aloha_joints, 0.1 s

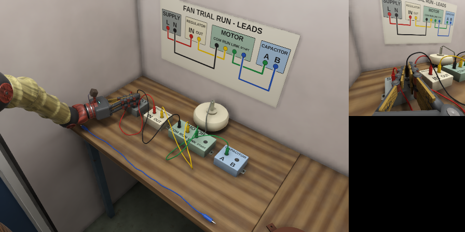R joints -40 49 71 25 -121 68 -31, 772 329 899, 97 -23 -4, -23 -97 3, 10. Torso joints 297. Base. Camera 264 -442 1597, 52 54 -66, 73 -69 1
[-0.693, 0.863, 1.236, 0.436, -2.108, 1.190, -0.536, 0.08, 0.297, 0.000, 0.000, 0.000]

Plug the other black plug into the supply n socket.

[-0.693, 0.878, 1.231, 0.431, -2.110, 1.191, -0.533, 0.00, 0.297, 0.000, 0.000, 0.000]
